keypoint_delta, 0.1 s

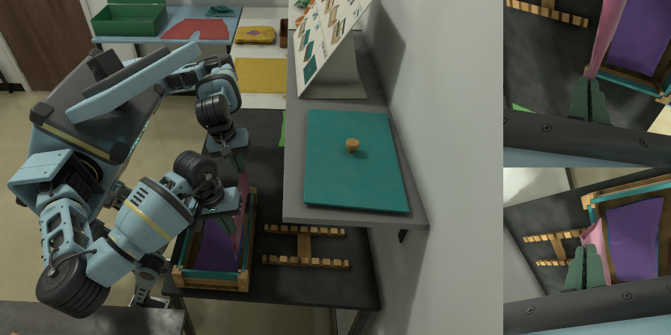R -69 695 501, 29 96 -3, -95 29 8, 2. L -50 695 716, 29 96 -2, -95 29 9, 2. Base. Camera 910, -2 70 72, 100 3 0

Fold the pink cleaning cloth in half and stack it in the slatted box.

R501506499495501501504499500 L500506500504499500496501500 B500500500
